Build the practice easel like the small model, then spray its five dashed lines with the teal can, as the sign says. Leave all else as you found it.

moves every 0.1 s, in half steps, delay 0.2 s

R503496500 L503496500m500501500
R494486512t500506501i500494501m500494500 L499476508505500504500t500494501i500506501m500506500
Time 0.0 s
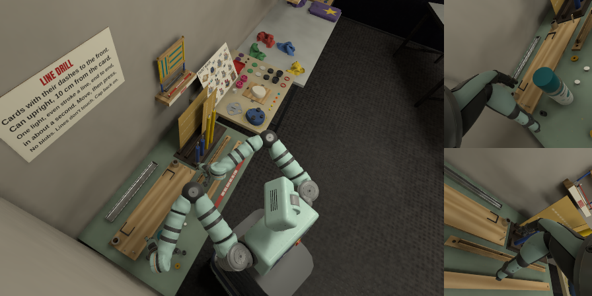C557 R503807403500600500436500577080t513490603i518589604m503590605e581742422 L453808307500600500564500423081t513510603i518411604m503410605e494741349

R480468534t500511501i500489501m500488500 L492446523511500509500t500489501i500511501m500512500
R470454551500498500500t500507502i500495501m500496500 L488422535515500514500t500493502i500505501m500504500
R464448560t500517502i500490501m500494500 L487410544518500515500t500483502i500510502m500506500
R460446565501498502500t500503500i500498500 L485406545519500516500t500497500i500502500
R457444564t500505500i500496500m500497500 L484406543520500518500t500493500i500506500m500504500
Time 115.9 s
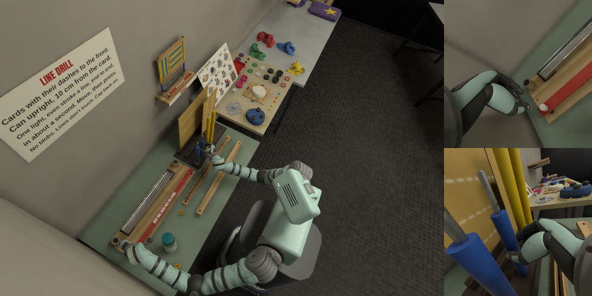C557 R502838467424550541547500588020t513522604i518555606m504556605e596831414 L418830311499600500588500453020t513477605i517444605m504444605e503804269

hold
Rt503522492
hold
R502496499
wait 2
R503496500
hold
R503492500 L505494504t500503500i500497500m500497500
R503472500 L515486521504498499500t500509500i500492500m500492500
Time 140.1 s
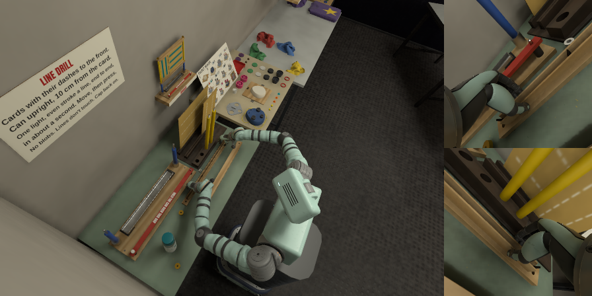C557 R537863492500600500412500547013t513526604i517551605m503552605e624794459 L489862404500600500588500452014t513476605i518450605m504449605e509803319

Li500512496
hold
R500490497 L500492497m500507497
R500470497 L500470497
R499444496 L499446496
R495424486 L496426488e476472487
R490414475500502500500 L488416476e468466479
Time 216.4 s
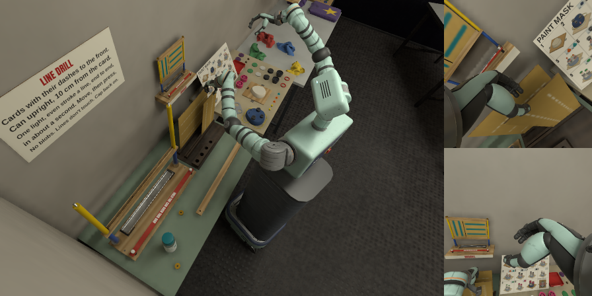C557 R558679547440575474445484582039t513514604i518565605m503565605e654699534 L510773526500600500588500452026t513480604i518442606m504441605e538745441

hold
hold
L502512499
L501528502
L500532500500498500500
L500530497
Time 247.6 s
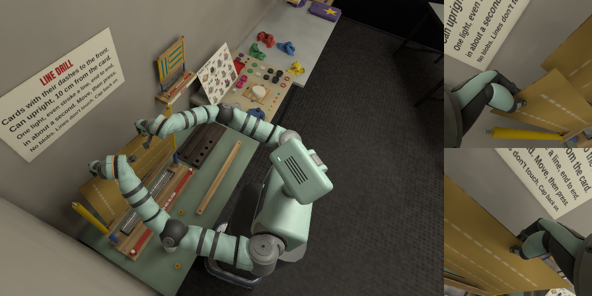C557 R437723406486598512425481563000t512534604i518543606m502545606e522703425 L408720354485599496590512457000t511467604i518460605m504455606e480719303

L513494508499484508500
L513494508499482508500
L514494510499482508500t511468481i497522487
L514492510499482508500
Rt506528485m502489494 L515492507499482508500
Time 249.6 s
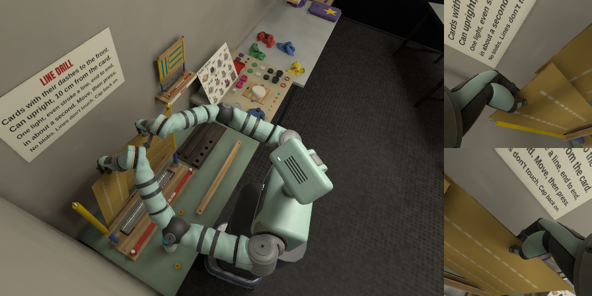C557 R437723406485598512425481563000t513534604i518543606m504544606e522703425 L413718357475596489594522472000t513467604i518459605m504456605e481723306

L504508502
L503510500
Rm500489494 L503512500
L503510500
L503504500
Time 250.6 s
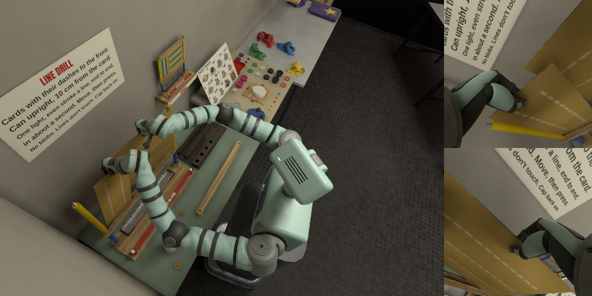C557 R437723406486598512425481563000t513534604i518543606m502544605e522703425 L415722358474596490591521464000t513467604i518459605m504456605e481727304

L499502498
R504502502 L498506494502502499500
R504498502 L495508489505502497500
R503492500t505528485m500489493 L491508484505502497500
R503482500 L491506480507500495500
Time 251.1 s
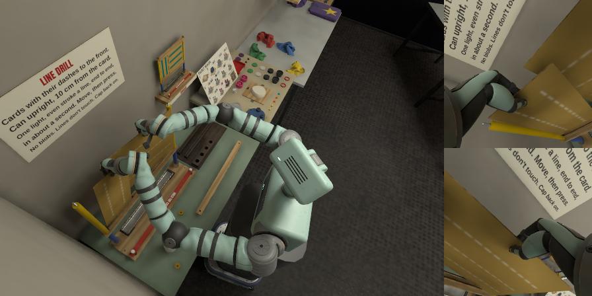C557 R437723406486598512425482563000t513534604i518543606m504544606e522703425 L414723357475596491591521464000t513467604i518459605m504456605e481728304

R504476499 L491504477507500495500
R516480501498494504500 L491504477508500497500
R529488507495488506500 L491504477509500496500
R538492512493484507500 L492504479508500494500
R541494513491484509500 L493504483507500495500t510468481
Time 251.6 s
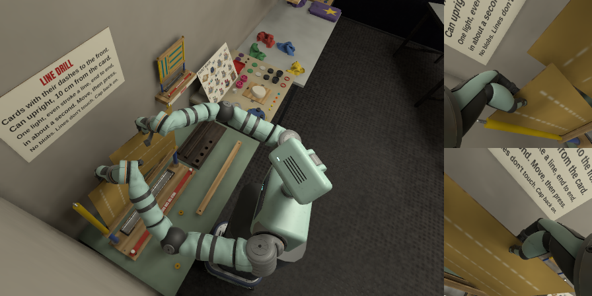C557 R438719406484598510423481561000t513534604i518543606m504544605e523702426 L410726352479598498592519465000t513467604i518459605m504456605e481730299

R536494514491484509500 L492504486506500498500
R531494510493486507500 L495504486503500498500
R519496503 L499500491
L501498494
hold
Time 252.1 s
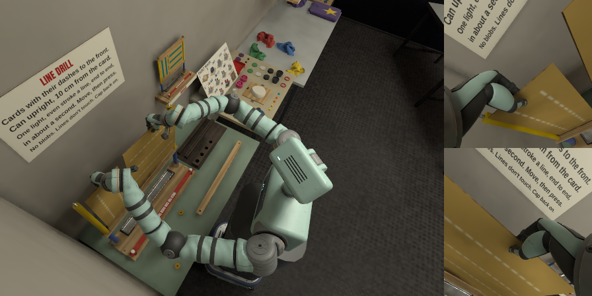C557 R447718409476597501417479551000t513534604i518543606m503544605e531705441 L408728348482598503592517466000t513467604i518459605m504456605e481731296

hold
R504496499500498500500
hold
hold
R503496500 L506496501
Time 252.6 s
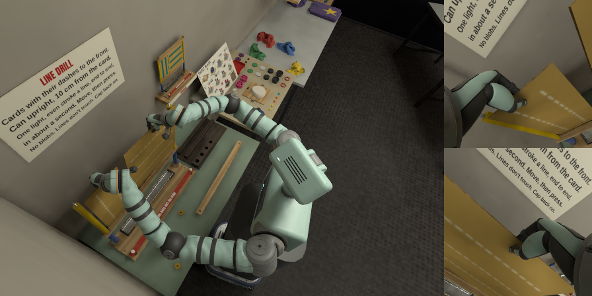C557 R447718409476597501416479551000t513534604i518543606m503544605e531706442 L408728347482598503592517466000t513467604i518459605m504456605e480731295

L506496501
hold
hold
hold
R503494493496498505500
R502492489493494507500
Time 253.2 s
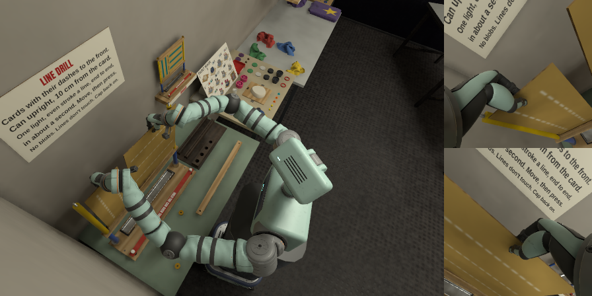C557 R447718409476597501416479551000t513534604i518543606m504544605e531706442 L408728347482598503592517466000t513467604i518459605m504456605e480731296

R503498493
R503504498
R503508498
R503510498 Lt510468481i497522487m500512493
R503510498
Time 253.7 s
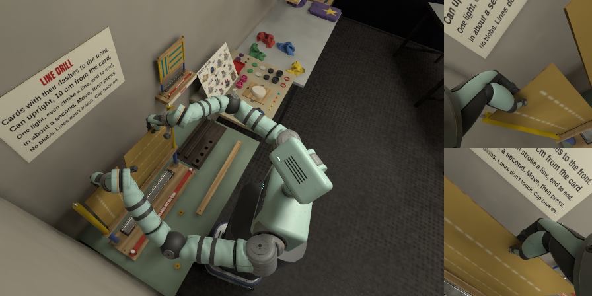C557 R446719407473596497416478549000t513534604i518543606m503544605e532707443 L408728348482598503592517466000t513467604i518459605m504456605e480731296

R503508500
R503504500 Li497523487m499510494
hold
hold
hold
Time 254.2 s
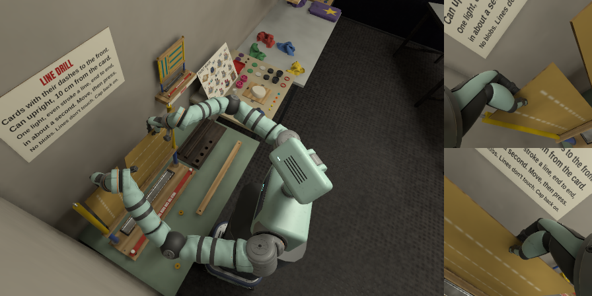C557 R446722407473596497416478549000t513534604i518543606m503544605e532709443 L408728348482598503592517466000t514467604i518459605m507457605e480731296

hold
hold
R503496498
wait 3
R497504500
R490512500500500497500
R487514499501500494500
R488512496502500496500
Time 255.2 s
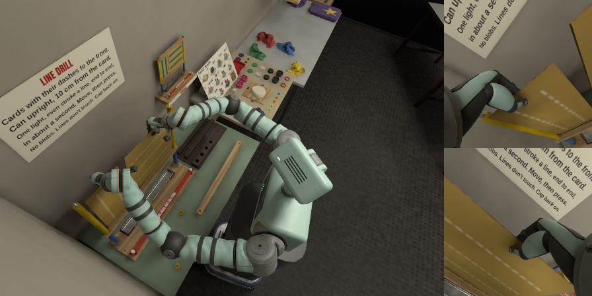C557 R446722407473596497416478549000t513534604i518543606m503544605e532709443 L408728347482598503592517466000t514468604i518459605m507457605e480731296

R488512494502500496500
R489510491502500496500 Lt510468481i497522488m497511494
R488508489504500495500
R488508489504500495500
R493504493
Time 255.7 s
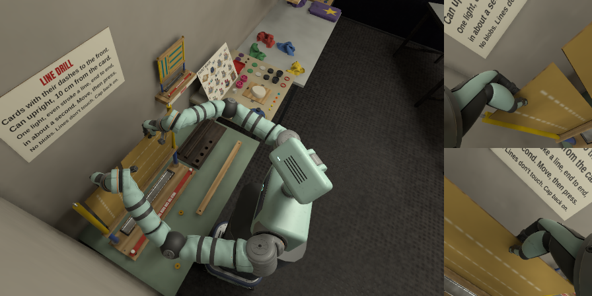C557 R442727406478598499415482549000t513534604i518543606m503544605e529710439 L408728348482598503592517466000t514468604i518459605m507457605e480731296

hold
hold
Lm501512493
R504498499t504522490i498483492m500492496 Lt508475488i498517492m501509495
Rt501508498i499494498m500497499 Lt503491497i499506498m500503499
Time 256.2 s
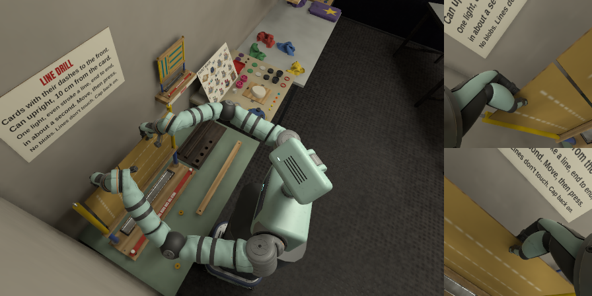C557 R439728405481598500414483548000t513534604i518543606m503544605e527710436 L408728347482598503592517465000t514468604i518459605m504457605e480731296

Rt500499500i500501500m500501500 Lt500501500i500499500m500499500
Rt500499500i500501500 Lt500501500m499498500
Rt500499499i500503500m500502499 Lt501501500i500498501m500498500
Rt501498499m500502499 L503498500t501501499i500495501m500497500
Rt500495500i500507500m500506500 Lt501504499i500491500m500494500
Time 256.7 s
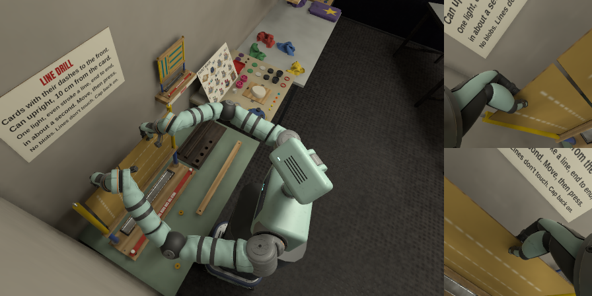C557 R439728405480598500414483548001t513532604i518545606m503545606e527710436 L408728347482598503592517466001t512471604i518459605m503455606e480731296

Rt500488500i500513500m501511500 Lt501511500i500483500m500489500
Ri500512499m500511500 Lt500511501i500483499m500489500
Rt500493500i500508499m500508500 Lt500507501i500489500
Lt499501500i500496500m500496500
hold
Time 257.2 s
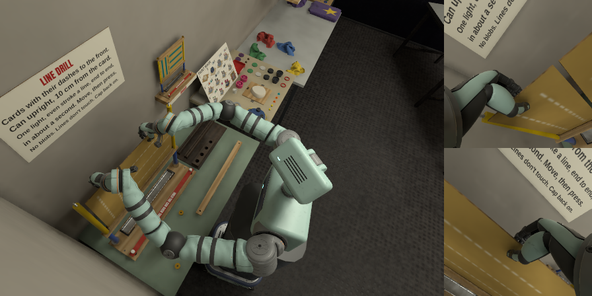C557 R439728405480598500414483548020t513523604i518556606m504555605e527710436 L408728348482598503592517466021t513479604i518445606m503446605e481731296

R503492500 L504492499
R503470500 L504468499
R504448499 L503442500
R516440501 L504432499
R531448503 L506436498
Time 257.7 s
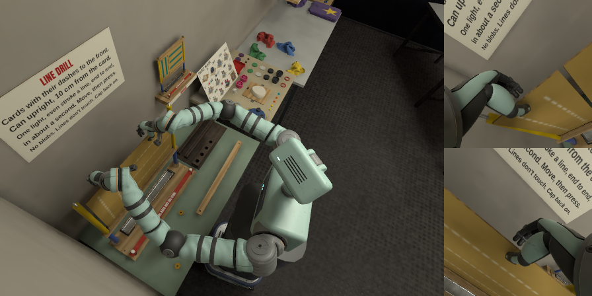C557 R439724405480598500414483549026t513520604i518559605m503559605e527709436 L408724347482598503592517466026t513480604i518441606m503442605e480729296

R557488509500498497500 L504460499
R580528513
R590546513500496497500 L504496502
R591552515499496496500
R591552515500498493500
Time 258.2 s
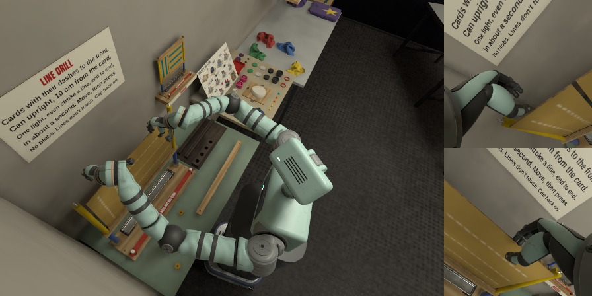C557 R453721406481598500414483547026t513520604i518559605m503559605e532706443 L408714347482598503592517466026t513480604i518441606m503442605e479720299

R590550510501498494500
R583546508499496496500
R571538507499496496500
R544522503
hold
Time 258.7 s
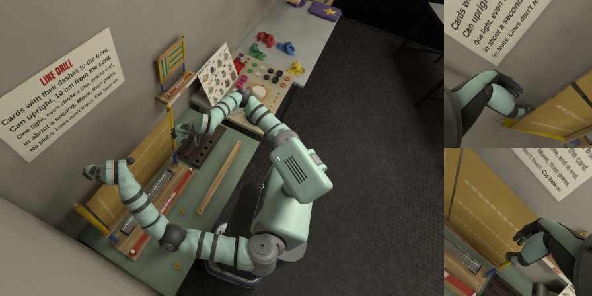C557 R476735410484599500412485544026t513520604i518559605m503559605e546711458 L408713348482598503592517466026t513480604i518441606m503442605e479720299

hold
hold
R502498499
hold
L505496497
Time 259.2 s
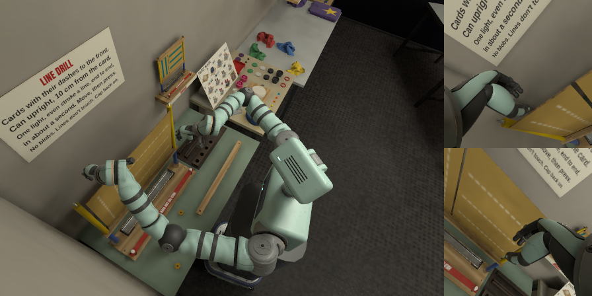C557 R479737410485599500411487544026t513520604i518559605m503559605e550712460 L408714348482598503592517466026t513480604i518441606m503442606e479720299

L504496495
hold
hold
hold
B501496495
B502484482
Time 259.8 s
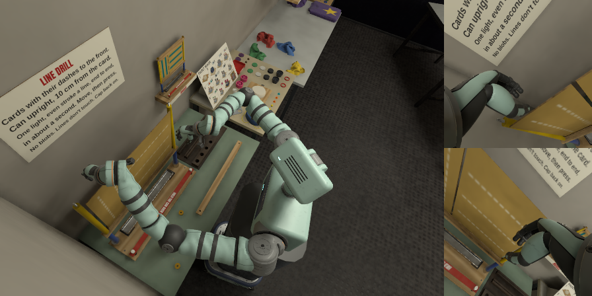C557 R479737411485599500411487544026t513520604i518559605m503559605e550712460 L408713347482598503592517466026t513480604i518441606m503442605e479720299

B504469465
B505459454
L513492532498500501500 B505458453
L511494519 B505465462
B503480478
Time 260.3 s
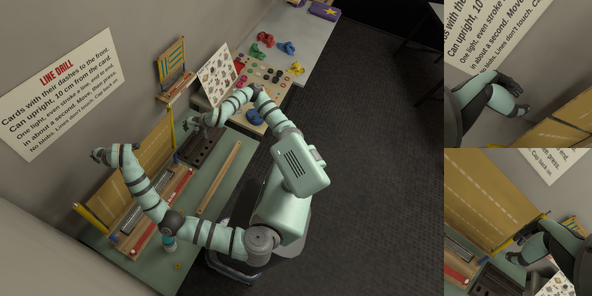C557 R488737428485599502416486552026t513520604i518559605m503559605e565712474 L411714372483598505589517457026t513480604i518441606m503442605e479720320

hold
hold
hold
hold
hold
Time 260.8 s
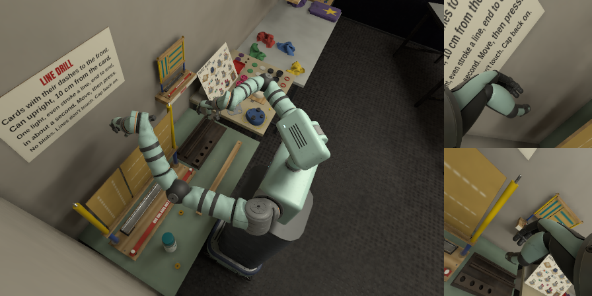C557 R499737448485599502420486558026t513520604i518559605m503559605e574711484 L418713397483598506585518451026t513480604i518441606m503442606e479721335

hold
hold
R504496499500500500500
hold
R496494481t500498500i500501500m500501500 Lt500501501m500499500
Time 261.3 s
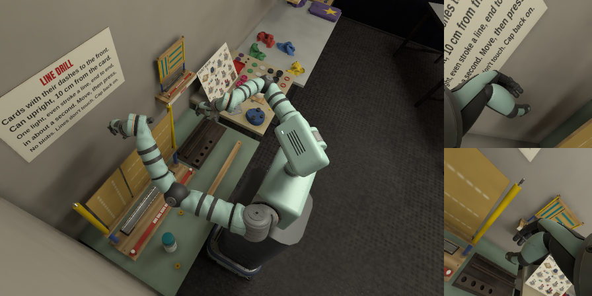C557 R498738449485599502420487558026t513520604i518559605m503559605e576712484 L418713398483598506585518451026t513480604i518441606m503442606e479720337

R511520495t500493500i500507500m500507500 L513490481t500506501i500494500m500494500
R535560515500498497500t500488500i500512500m500512500 L541478486499504498500t500512500i500489500m500488500
R552584529499496496500 L572480488498506497500i500489500
R557590533498496497500 L597492486497504495500
R555590530499496498500i500502500 L602516482498502494500
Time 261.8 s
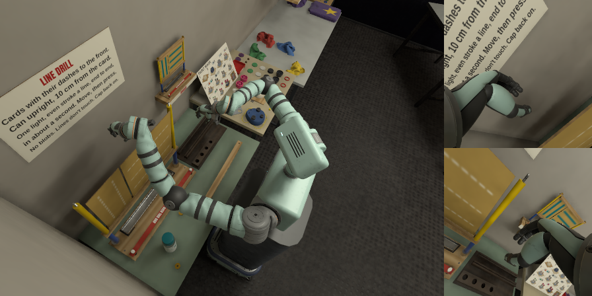C557 R501743447486599503419487558036t513515604i518564605m503564605e580715486 L420712394484598506585517450035t512484605i518436606m503437606e479722336

R552588522500496497500 L593538476501500494500e510564486
R549588517501496494500 L585552475501498494500e501552460
R546588517501496494500 L579562477500498493500e491530431
R547586518 L576572483500498493500e486512414
R549586522500498497500 L577576488501498492500e491508421
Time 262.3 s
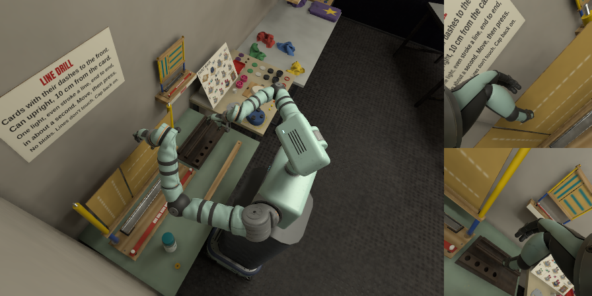C557 R517772456490599501416491554050t513508604i518571605m503571605e601730489 L448720389487599507585515449049t513492604i518430606m503430606e480738326

R550590523499496496500 L575578489500498490500
R552590525499496496500 L572580491501498492500
R552588525500496497500 L569582493501496494500
R550588523502496496500 L568582492500496493500e523552481
R549588522501496494500 L565582491500496493500e530560487
